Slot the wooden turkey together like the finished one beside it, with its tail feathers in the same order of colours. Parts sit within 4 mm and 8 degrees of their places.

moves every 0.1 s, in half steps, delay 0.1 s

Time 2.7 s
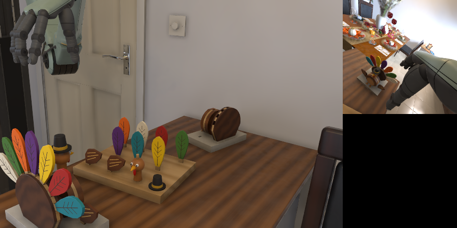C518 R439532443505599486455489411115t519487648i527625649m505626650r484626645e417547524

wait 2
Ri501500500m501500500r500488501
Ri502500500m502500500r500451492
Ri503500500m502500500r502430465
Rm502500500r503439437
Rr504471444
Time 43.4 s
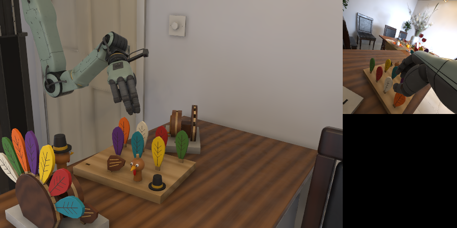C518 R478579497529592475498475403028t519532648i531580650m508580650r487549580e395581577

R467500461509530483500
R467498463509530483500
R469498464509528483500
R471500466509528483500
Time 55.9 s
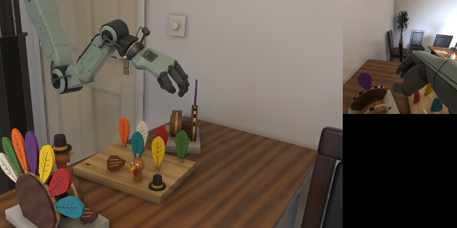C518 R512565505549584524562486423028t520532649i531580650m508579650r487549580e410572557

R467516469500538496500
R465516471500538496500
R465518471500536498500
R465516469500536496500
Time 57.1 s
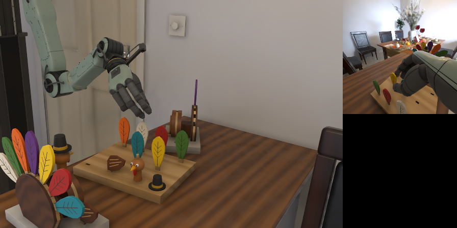C518 R488575481558578475480484403028t520532649i531580650m508579650r487549580e398579571

R470516472500536496500
R474516478498532496500
R481514484498524498500
R491518489500516498500
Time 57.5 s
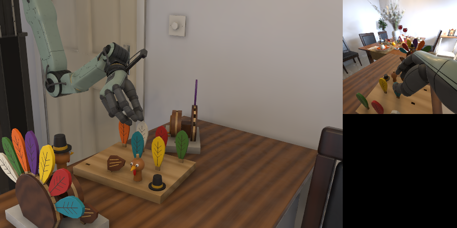C518 R482578475552576461456484411028t520532649i531580650m508579650r487549580e399579571

R499522492500510498500
R502516496
hold
hold
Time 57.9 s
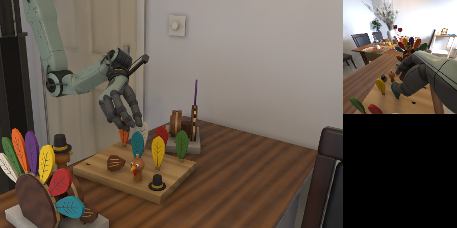C518 R481582473550575457451484414028t520532649i531580650m508579650r487549580e399579571

hold
R502514498t500504500i500496500m500496500
R505528494t500506500i500494500m500494500
R507540493
R509544493t500504500i500494500m500494500
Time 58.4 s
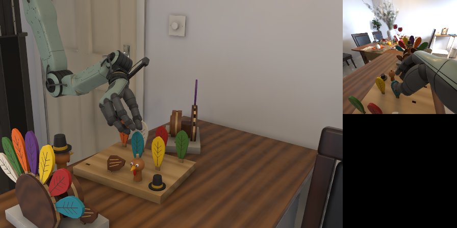C518 R482585473550575458451484414022t520535649i531577650m508576650r487549580e399579571

R509538493t500504500i500494500m500494500
R506528496t499504500i500494500m500494500
R502514498t499504500i500494500m500494500
Rt500504500i500494500m500494500
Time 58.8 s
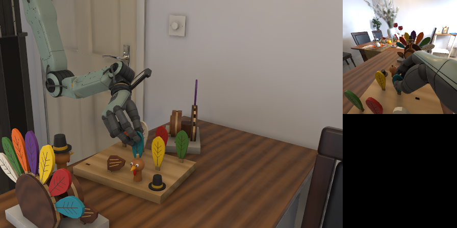C518 R483593471550575457451484414010t520540649i531570650m508569650r487549580e399579572

Rt500505500i499494500m500495500
R500500500t500501499i499498499m500499499
Rt501508497i499496498m500497497r500500499
Rt502515495i498493497m500494496r500500496
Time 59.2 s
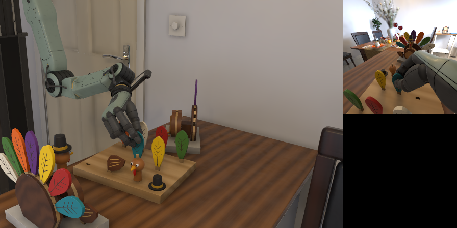C518 R483594471550575457451484414003t519542649i531565651m508564651r487549580e399579572

Rt502520493i498491496m499492495
Rt502518494m499492496r500500496
Rt502518494i498490496m499491496r500500497
Rr500500497
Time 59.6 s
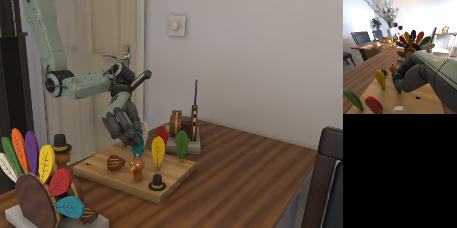C518 R483594471550575458451485414001t519544648i531565650m508564649r487549576e399579572

R500496500i498491497r500500497
R500484500r500501497
R500470500500500502500
R504454504498496504500r500501497
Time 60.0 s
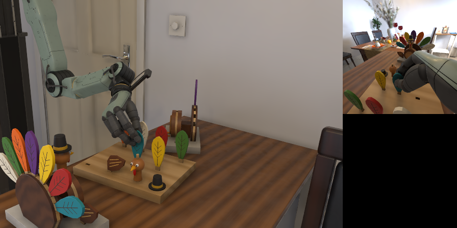C518 R483592471550575458451485414001t519544648i531565650m508564650r487549572e399579571

R509444511497492506500
R518444525495486514500
R529448538494478521500r500501498
R536450545494474521500
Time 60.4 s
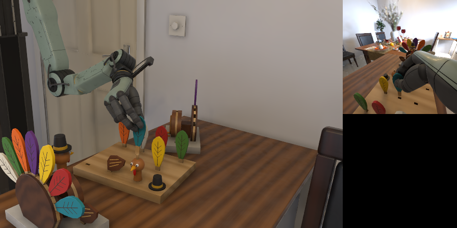C518 R485581474548577459458480412001t519544648i531564650m508564650r487550569e402578570

R538452547492474521500
R538452549492472523500
R538454551492472523500
R539462553492474521500
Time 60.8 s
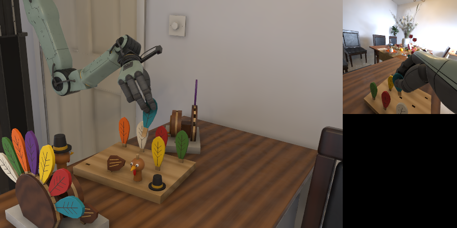C518 R493571485542583463481468407001t519544648i531564650m508564650r487551567e406577571

R539466555492472521500
R539472557492472521500
R539476561494472519500
R539482563494470519500
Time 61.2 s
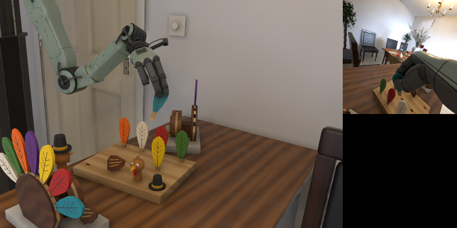C518 R501563497535587465506461408001t519544648i531564650m508564650r487551567e411576573

R537482561494470519500
R535482561494472519500
R533486563494472519500
R529488564494470519500
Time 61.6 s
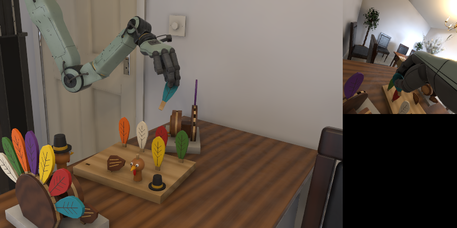C518 R509559512530590467532458415001t519544648i531564650m508564650r487551567e415574576

R528488566494470519500
R526490566494472519500
R525494564494472519500
R525500564494470519500
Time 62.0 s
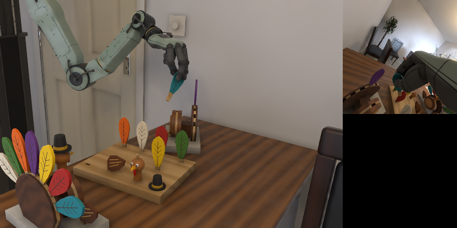C518 R515557526523592468556460427001t519544648i531564650m508564650r487551567e419573579

R525506562494470519500
R529514560494470519500
R529520558492472519500
R529528558492472519500
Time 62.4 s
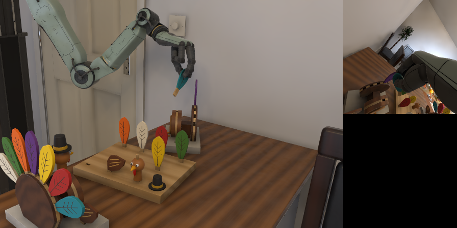C518 R521558540517593467576466445001t519544648i531564650m508564650r487551567e422571582

R527534556494470519500
R525538556494470519500
R523538556494472519500
R523540558494472519500
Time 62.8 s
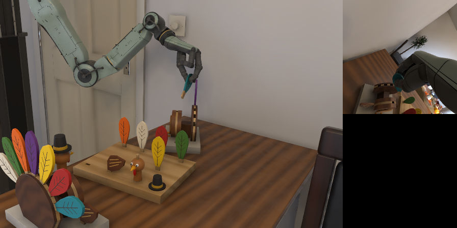C518 R527565553511592463591476465001t519544648i531564650m508564650r487551567e423571586

R521542560492472519500
R517540557492472519500
R514538551493472517500
R511538537493478515500t501518494m499492497r500501500
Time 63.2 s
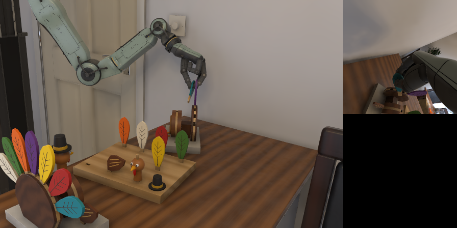C518 R531574566505591459599489487001t519544648i531564650m508564650r487551567e425570590

R508536523495484510500
R504530504499490506500
R499524490
R497514490
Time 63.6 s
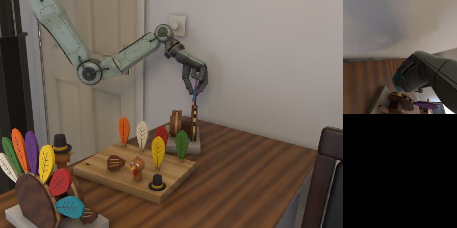C518 R533582571503589455600497501001t519544648i531564650m508564650r487552567e425570591

hold
hold
hold
hold
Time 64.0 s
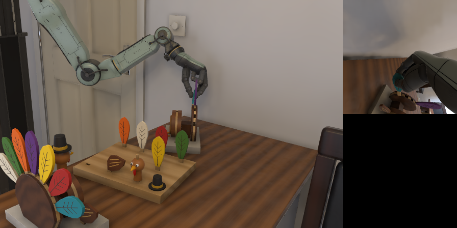C518 R532584570503590456600497501001t519544648i531564650m508564650r487552567e424571590

R500500500500498498500
R500500498499498494500
R498500498497498492500
R498500500497498492500
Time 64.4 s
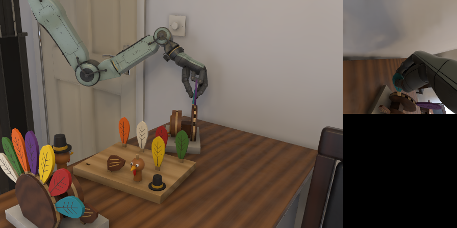C518 R532584570505590456600495502001t519544648i531564650m508564650r487552567e423571590

R498502500499496494500
R500500498499496494500
R498500498498498494500
R498502500498498496500
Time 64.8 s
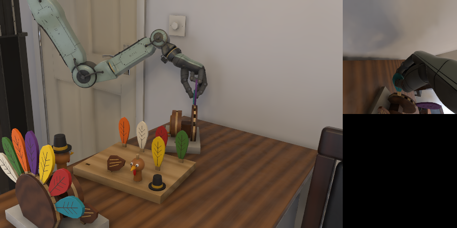C518 R532584570511589455599490504001t519544648i531564650m508564650r487552567e419573590

R500502500500498496500
hold
R500500498
R500500496
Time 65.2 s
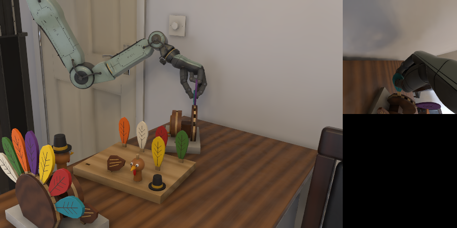C518 R532584570514588454599487505001t519544648i531564650m508564650r487552567e418574590

R500502496
R500502496
R500502496
R499502494
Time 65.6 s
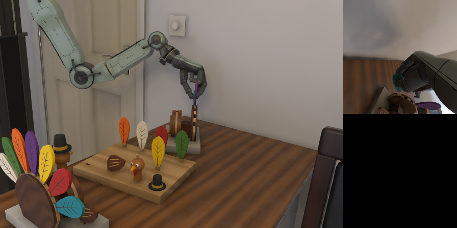C518 R532585569514588454599487505001t519544648i531564650m508564650r487552567e417574590

R499504492
R499504490
R497506486
R499506486
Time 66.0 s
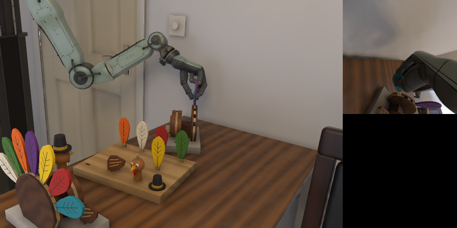C518 R532585568514588455599487505001t519544648i531565650m508564650r487552567e417574589

R499506486
R499506484
R499508484
R499508486
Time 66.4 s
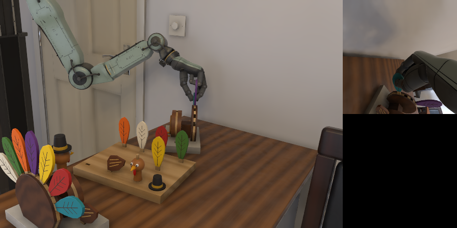C518 R532586565514588455599487505001t519544648i531565650m508564650r487552567e417574588

R499506486
R499506486
R499506488
R499506488
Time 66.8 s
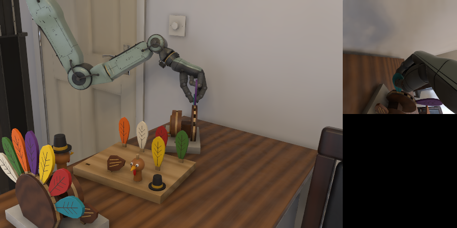C518 R532587563514588455599487505001t519544648i531565650m508564650r487552567e416575587

R499506490
R499506490t500517494m500491495
hold
hold
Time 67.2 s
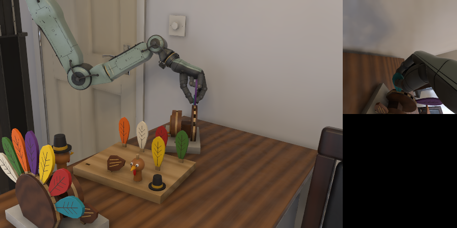C518 R532587562514588455599487505000t520545648i531565650m508564650r487552567e416575587

R499504494t499513496i499493498m499493497
R500502496t499504499i500498499m499498499
R500502498t500499500i499500500m499500500
R500500500i499501500m500501500
Rt500499500
Ri500501500m500501500
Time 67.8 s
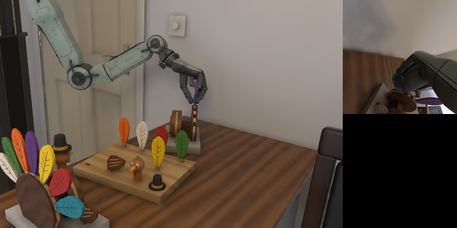C518 R532587562514588454599487505004t520542649i530566651m508565651r487552567e416575587

Rt500498500i500503500m500503500
Rt500493499i500508499m500509499r500499503
Rt500493499r500499506
Rt500496500r500499506
R500500502r500499507
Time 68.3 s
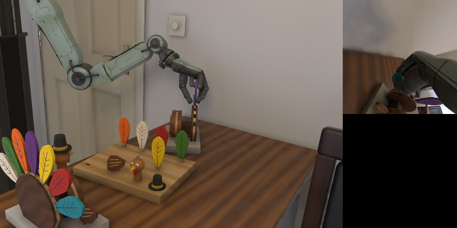C518 R532587562514588454599487505016t520537648i530572650m508573650r487551570e416575587

R499490510t500497500i500504500m500504500r500499506
R498474518t500497500i500504500m500504500r500498505
R498456526t500498500
R496444528500498502500
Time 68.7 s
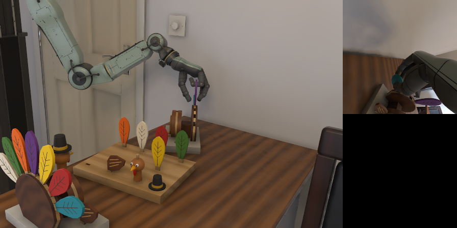C518 R532585564514588454599487505024t520534648i530577650m508577650r487549578e417574588

R493434493502492506500r500500501
R488430449503484510500
R485430423503482510500
R483434415505482510500
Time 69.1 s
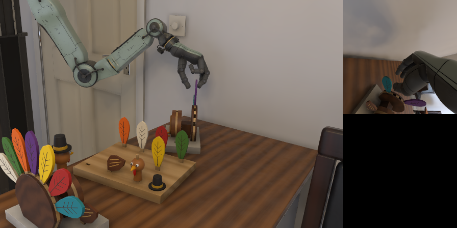C518 R530571563514589456599491512025t520534648i530578650m508578650r487549580e423571586

R481436415505482510500
R479438415503484510500
R477444414503484510500
R472452410503482510500
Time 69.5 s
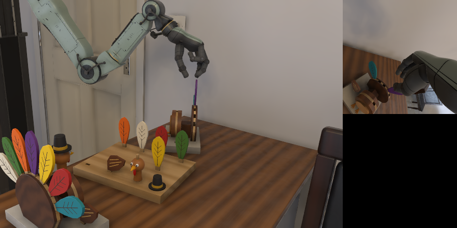C518 R526557544513591460597497525025t520534648i530578650m508578650r487549580e432564572

R466468407503482512500
R462486405503480512500
R456506407503480512500
R452522410503480512500
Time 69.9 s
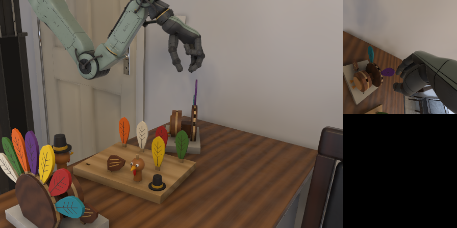C518 R519549524512593464592504540025t520534648i530578650m508578650r487549580e435556556

R451534414501480512500
R449542418501480512500
R449546422503480512500
R447546424503480512500
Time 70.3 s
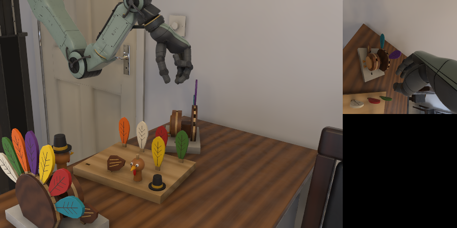C518 R508557504509594467584511554025t520534648i530578650m508578650r487549580e430553544

R446546426503480512500
R446548426503480512500
R446550428501480512500
R444548428501480510500
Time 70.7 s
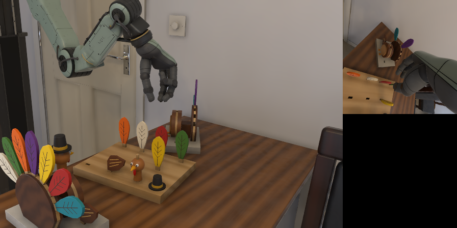C518 R496567487505595471572517567025t520534648i530578650m508578650r487549580e424550534

R442550431503480510500
R442550431501480510500
R442550433501480510500
R444548436501480510500
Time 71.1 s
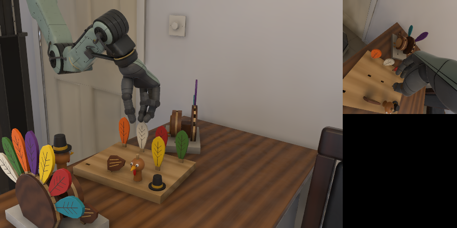C518 R483579472503596473559520578025t520534648i530578650m508578650r487549580e420546525

R451546448501480510500
R462542459501484508500
R478534474501490506500
R491526487
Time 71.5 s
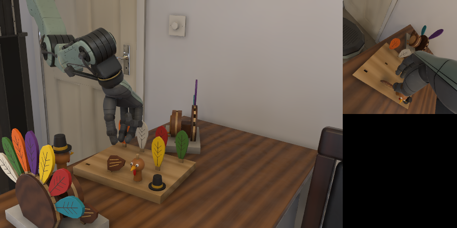C518 R472589459500597475546522586025t520534648i530578650m508578650r487549580e418538517

R498514496
R500506500498500500500
hold
hold
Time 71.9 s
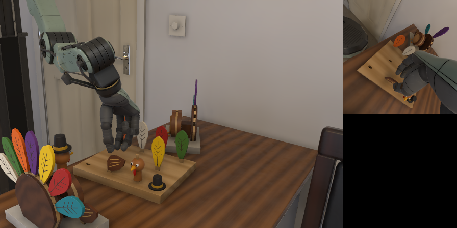C518 R471593458499597475544523587025t520534648i530578650m508578650r487549580e418536516

R498514498m500499500
R496528494t500504500i500496500m500496500
R496532494
R498526496i500496500m500495500
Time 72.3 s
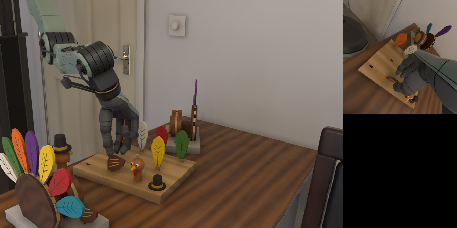C518 R471597457499597475544523587024t520534648i530578650m508577650r487549580e418536516

R500516500t500503500i500496500m500495500
R500504500t500503500i500496500m500495500
Rt500503500i500496500m500495500
Rt500503500i500496500m500495500
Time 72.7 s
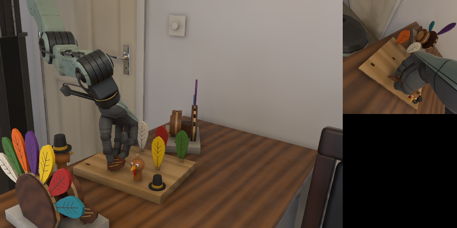C518 R471600457499597475544523587014t520539648i530572650m508571650r487549580e418536516

Rt499503500i500496500m500495500
Rt499503500i500495500m500495500
Rt500504500i500495500m500495500
Rt500499500i500495500m500500499
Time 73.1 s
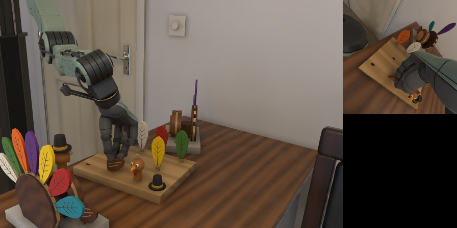C518 R470600456499597474544523587006t519542649i530567650m508566650r487549580e418536516

Rt500504499i500499499m500498499
Rt501512496i499496498m499495497r500500497
Rt502520494i498494497m499492497r500500496
Rt502519494i498492497m499491496
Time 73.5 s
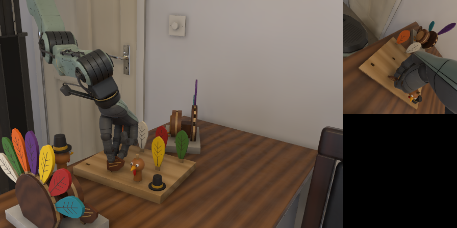C518 R471600457499597474544523587004t520542649i531566650m508564650r487549579e418536516

R500498500i498491497r500500497
R500484500i498490496r500500497
R502466500t501517494r500500497
R506452505498506498500r500500497
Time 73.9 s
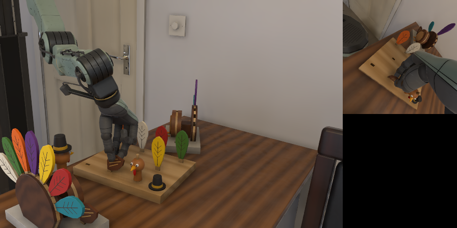C518 R471599457499597475544523587001t520544648i530566650m508564650r487549575e418536516

R515444513500512498500r500501497
R531446530502522496500
R546450542501532494500i499492497m499490495r500501497
R553454552501534492500
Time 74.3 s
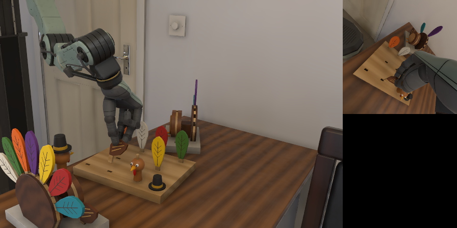C518 R474587460499597474553522582001t520545648i530565650m508564650r487550571e418539518

R559452553501536490500r500501497
R559454557501536492500
R559456561503536492500
R558464565503536492500
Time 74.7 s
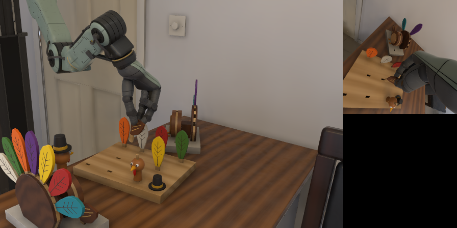C518 R486577472498597475574518564001t520545648i531565650m507564650r487551568e421546526

R556476572503534492500
R553498576503534490500
R551520576503536490500
R550538574503536492500
